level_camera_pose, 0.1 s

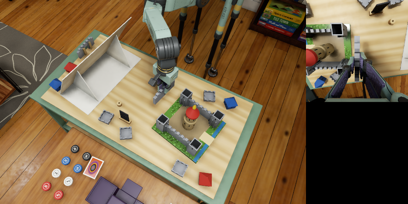R 45 805 502, 0 100 0, -75 0 66, 11. Base. Camera 985, 0 88 48, 100 0 0
R511701376500600500425500566011 B500500500

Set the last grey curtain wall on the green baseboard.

R516695371500600500425500566000
